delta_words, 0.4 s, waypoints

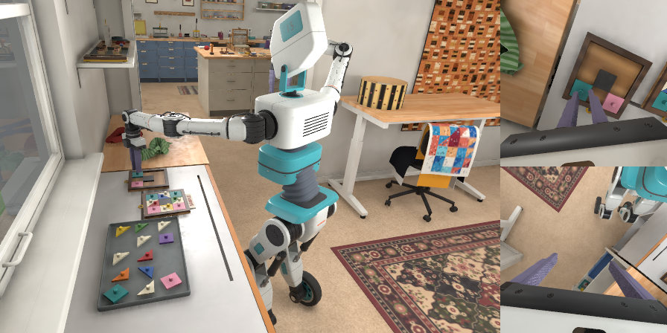R 181 406 1807, 0 100 0, -70 0 -72, 128. L -503 733 1424, 0 100 0, 74 0 -67, 24. Base. Camera 786, 2 44 90, 100 -5 0

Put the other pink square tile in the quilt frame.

R near 1 L right 60 up 7 near 134 ccw 11 open 1 B500500500
